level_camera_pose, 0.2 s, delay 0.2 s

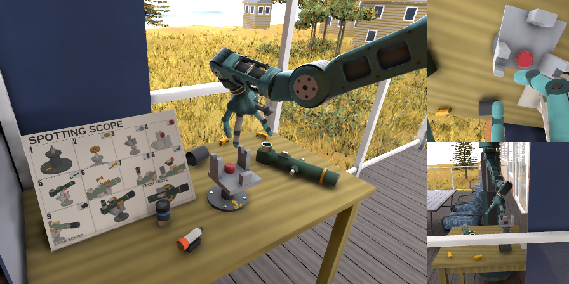R 94 391 793, -4 100 0, -96 -4 -28, 104, tips 0 -111 137, 31 18 153, -30 17 153. Base. Camera 589, 2 46 89, 100 -4 0
R523598448496600500404496472104t500500500i500500500m500500500 B500500500

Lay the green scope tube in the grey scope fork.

R535593458498600498411497454135t500534515i536521500m464521500
